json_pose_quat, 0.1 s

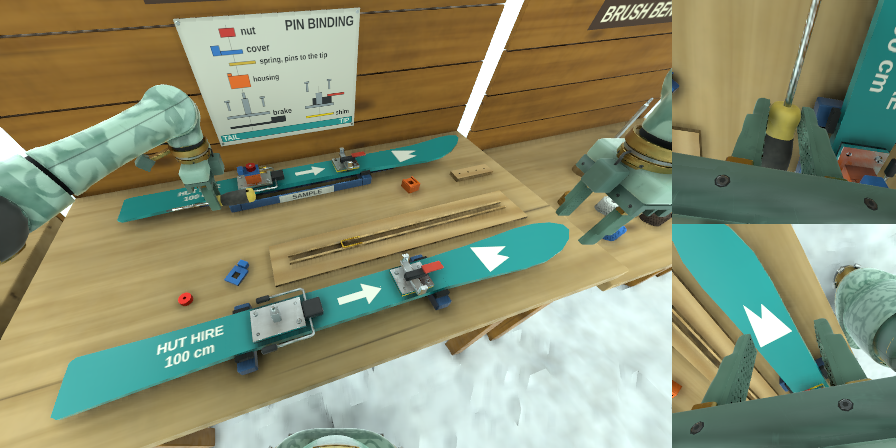R 429 -395 197, -1 1 -100, -100 0 1, 52. L 591 285 93, -1 0 -100, 97 25 -1, 26. Base. Head 0 49. Camera 154 0 507, 66 0 -75, 0 -100 0
{"right": {"position": [0.429, -0.395, 0.197], "rotation": [0.001, -0.709, 0.705, 0.004], "gripper": 0.052}, "left": {"position": [0.591, 0.285, 0.093], "rotation": [0.004, -0.612, -0.791, 0.004], "gripper": 0.026}, "base": [0.000, 0.000, 0.000], "head": [0.001, 0.850]}

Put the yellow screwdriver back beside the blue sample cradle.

{"right": {"rotation": [-0.003, -0.709, 0.705, 0.001]}, "left": {"position": [0.591, 0.286, 0.058], "rotation": [0.006, -0.613, -0.790, 0.002], "gripper": 0.000}}
